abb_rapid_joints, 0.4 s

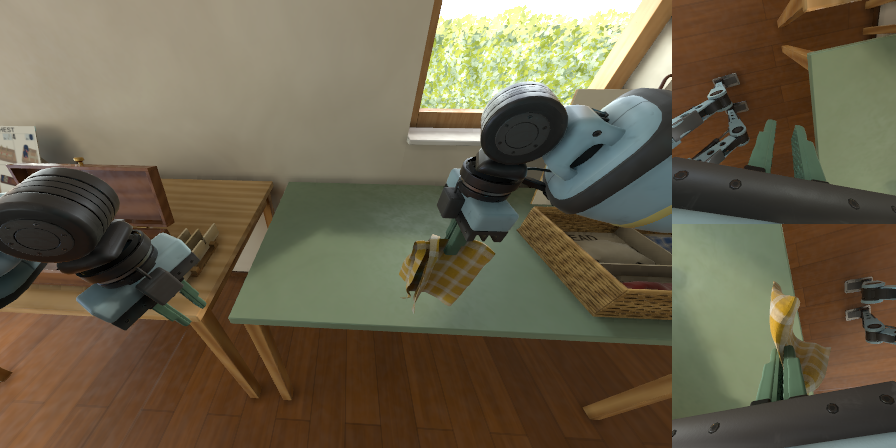R joints 121 41 -78 108 95 -102 -23, 482 -181 266, 9 0 -100, -100 -1 -9, 3. L joints 108 67 -69 135 96 -92 -46, 373 250 207, 10 -14 -98, 90 -40 15, 20. Torso joints 422. Base. Head 3 39. Camera 191 5 541, 78 4 -63, 5 -100 0
T_ROB_R: MoveAbsJ [121.5,40.9,-77.6,107.8,95.0,-102.2,-22.8], vmax, fine, tool0;
T_ROB_R: g_MoveTo 2.6;
T_ROB_L: MoveAbsJ [107.7,67.0,-69.4,135.2,95.7,-92.0,-46.0], vmax, fine, tool0;
T_ROB_L: g_MoveTo 20.0;
Set_torso [422.1];
Set_base [0.0,0.0,0.0];
Set_head [2.9,38.9];

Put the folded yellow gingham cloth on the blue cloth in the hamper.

T_ROB_R: MoveAbsJ [121.5,41.0,-77.6,107.8,95.1,-102.2,-22.8], vmax, fine, tool0;
T_ROB_R: g_MoveTo 0.0;
T_ROB_L: MoveAbsJ [107.7,66.9,-69.4,135.3,95.7,-92.0,-45.9], vmax, fine, tool0;
Set_base [1.6,-13.0,0.0];
